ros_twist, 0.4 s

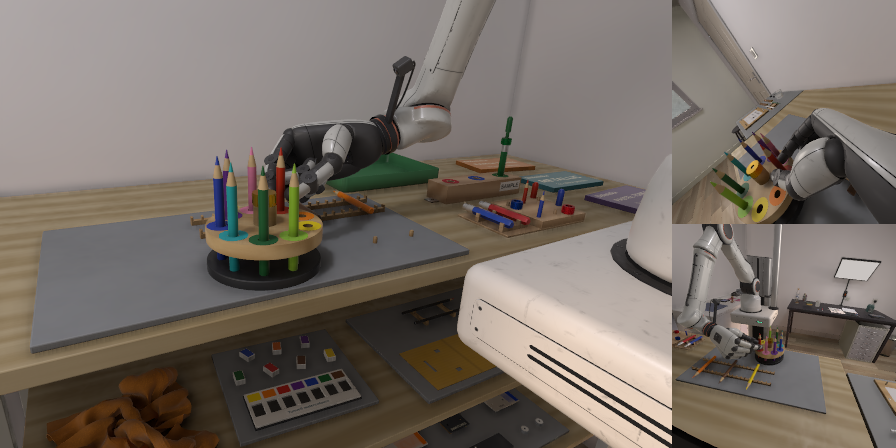R 503 200 94, -51 74 -43, 83 56 -2, 3, tips 23 49 176, 23 83 178, 9 64 89, -15 61 80, -31 59 72. Base. Camera -51 464 273, 79 -50 -35, -52 -85 4

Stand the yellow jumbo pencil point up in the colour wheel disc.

twist: {linear: {x: 0.002, y: -0.003, z: 0.003}, angular: {x: 0.00, y: 0.00, z: 0.00}}
gripper: {position: 0.004}
thumb: {thumb_x: -0.004, thumb_y: -0.004, thumb_z: 0.000}
index: {index_x: -0.002, index_y: 0.003, index_z: 0.000}
middle: {middle_x: 0.000, middle_y: -0.003, middle_z: 0.030}
ring: {ring_x: 0.001, ring_y: -0.009, ring_z: 0.020}
little: {little_x: 0.001, little_y: -0.005, little_z: 0.018}
cmd_vel: {linear: {x: 0.000, y: 0.000}, angular: {z: 0.000}}
